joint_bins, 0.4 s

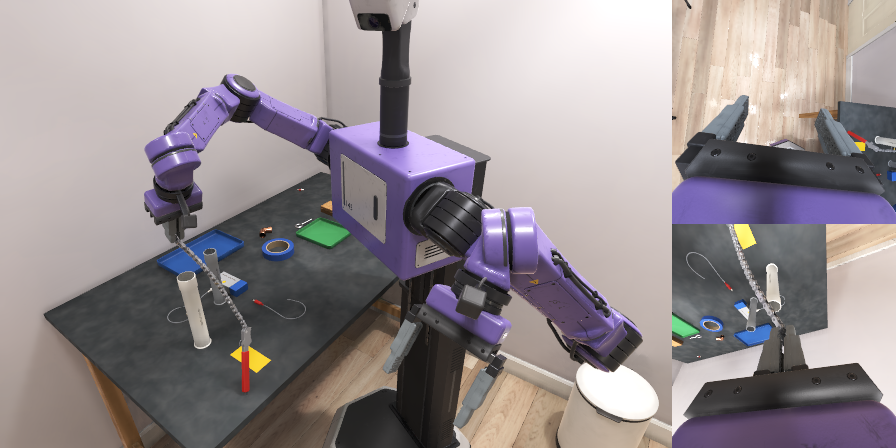R joints 125 11 67 80 65 125 -91, 530 -84 1193, 12 -40 -91, 96 28 0, 9. L joints 138 131 87 140 39 126 -15, 314 480 1192, 59 10 -80, 34 -93 13, 94. Torso joints 829. Base. Camera 570 766 1642, -38 -78 -49, -89 45 -3

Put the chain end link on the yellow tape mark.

105 144 122 111 126 112 142 0 128 128 128 128 128 128 128 255 128 128 128 128
